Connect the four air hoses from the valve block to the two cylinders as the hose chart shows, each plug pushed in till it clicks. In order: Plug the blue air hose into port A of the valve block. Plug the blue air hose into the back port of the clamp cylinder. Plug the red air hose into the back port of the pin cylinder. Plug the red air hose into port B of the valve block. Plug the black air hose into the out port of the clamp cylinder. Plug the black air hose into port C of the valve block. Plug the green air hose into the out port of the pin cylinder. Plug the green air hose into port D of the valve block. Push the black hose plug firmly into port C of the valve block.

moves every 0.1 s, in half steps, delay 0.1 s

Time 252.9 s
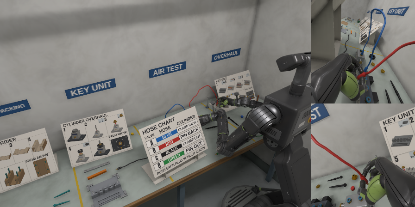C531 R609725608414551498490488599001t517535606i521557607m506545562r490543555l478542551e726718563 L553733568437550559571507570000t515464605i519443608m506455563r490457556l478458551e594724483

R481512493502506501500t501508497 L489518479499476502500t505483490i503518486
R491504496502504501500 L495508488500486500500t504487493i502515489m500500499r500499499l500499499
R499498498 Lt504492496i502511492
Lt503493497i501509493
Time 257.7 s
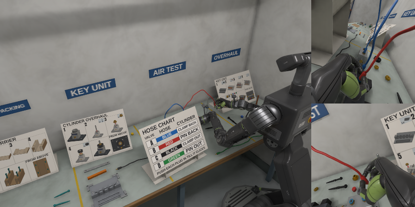C531 R605728607413550502494486599001t518534606i519557606m506545562r490543555l478542551e719722558 L540743573426546548557506582001t519465606i518442607m506455563r489457556l477458551e597719497

L514512504
L512512503
L510512503
L510512503
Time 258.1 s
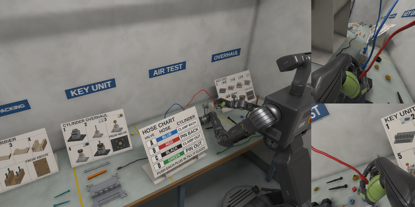C531 R605728607413550502494486599001t518534606i519557606m506545562r490543555l478542551e719722558 L540744573426546548557506582001t520464606i518441607m506455563r489457556l477458551e597719497

L510514503
hold
Lt499481489i505521485
L510510503
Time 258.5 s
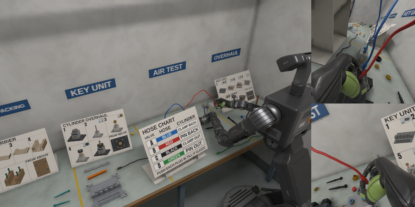C531 R605728607413550502494486599001t518534606i519557606m506545562r490543555l478542551e719722558 L540745573426546548557506582001t520464606i518441607m506455563r489457556l477458551e597719497

L512510503
L510512503
hold
L510512503
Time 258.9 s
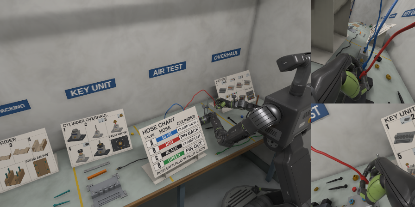C531 R605728607413550502494486599001t518534606i519557606m506545562r490543555l478542551e719722558 L540745573426546548557506582001t519464606i518441608m506455563r489457556l477458551e597719497

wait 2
Ri501493497e504494509
Re510484525
Re515474539
R502500499t502510496i502491496e515466545
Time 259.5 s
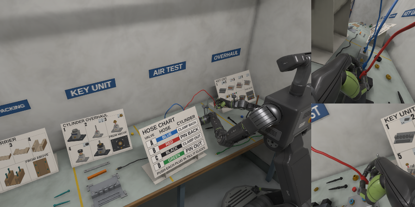C531 R605728607413550502494486599002t518534606i519557607m506545562r490543555l478542551e721719563 L540745573426546548557506582001t519464606i518441608m506455563r489457556l477458551e597719497

Re514462549
Re510460548
Re507462543 Lt501480486i504520486
hold
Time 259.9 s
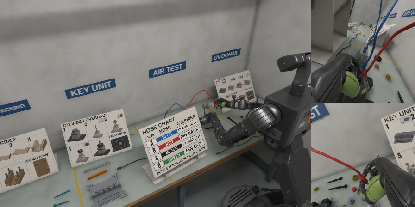C531 R605728607413550502494486599001t518535606i520557607m506545562r490543555l478542551e723713570 L540745573426546548557506582001t519464606i518441608m506455563r489457556l477458551e597719497

hold
hold
hold
hold
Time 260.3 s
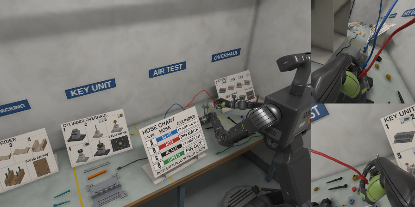C531 R605728607413550502494486599001t518535606i520557607m506545562r490543555l478542551e724710573 L541745573426546548557506582000t520463606i519440608m506455563r489457556l477458551e597719497

L510504503t500487492i502515492
L510500503t500497498i500504498
Lt500502500i500499500
R502498499 L510498501t500504501i500497500
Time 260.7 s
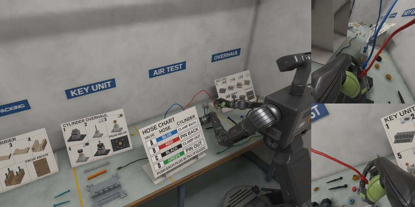C531 R605728607413550502494486599001t518535606i520557607m506545562r490543555l478542551e724710573 L541745573426547548557506582001t520463606i519439608m506455563r489457556l477458551e598719497

L517490490t500508501i500495500m500500501r500500501l500501501
L526482480t499508501i499496499m500501505r500502504
L532474471t498505500m500502507r500501503l501502503
L535470468498502501500m500502508r500502506l501502506
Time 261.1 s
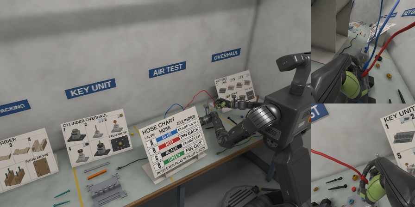C531 R605728608413550502494486599001t518535606i520557607m506545562r490543555l478542551e724710573 L544743572426547549558506581009t520469606i519435608m506455564r490458557l477458552e598721495

R497500497498504500500 L532464473491516504500t498501500i499500500m500500506r500500504l501501503
R494502499498510500500e485506496 L527464484483530508500t499501500m500500504
R491502496498512500500 L521466491478538513500r500500502l501500502
R491500496499514502500 L519468499476544514500m500500502r500500502l500500502e453496451
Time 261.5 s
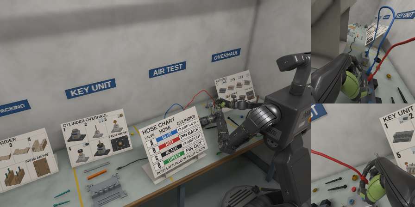C531 R605728607413550504498487599001t518535606i520557607m506545562r490543555l478542551e722711572 L551736567431549554566513574012t517472606i517433608m506457573r490459562l478460556e597724485

R492502498499514502500 L516466500473546516500l500500502
R492504498498514499500 L516468500473546516500r500500502l500500502
R492502498498514499500 L519468499474546514500
R495500497498514501500 L519466499474546514500
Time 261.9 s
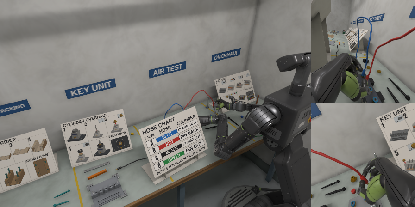C531 R603729607414550513508488599001t518535606i520557607m506545562r490543555l478542551e718714569 L555730568445554564583533544012t517472606i517433608m506457574r490459564l478460558e586722474

R495500497499514502500 L516466500473546516500r500501501l501501501e442466460
R495502497500514500500 L516466500475544516500e439460464
R494504498498514499500 L517464498476544514500
R495502497498514501500 L519466497474546514500
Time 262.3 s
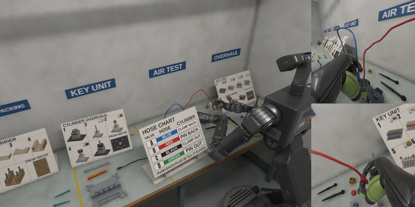C531 R601730607416550522519489598001t518535606i520557607m506545562r490543555l478542551e711717565 L560723568463563568587549502012t517472606i517433608m506457574r490460566l479461560e572713464

R495500497499514502500 L519464497473546516500
R497502497500514500500 L518464494473546516500
R497502497498514499500 L518464494474546514500
R497502497498512501500 L518466494474546514500e448428478
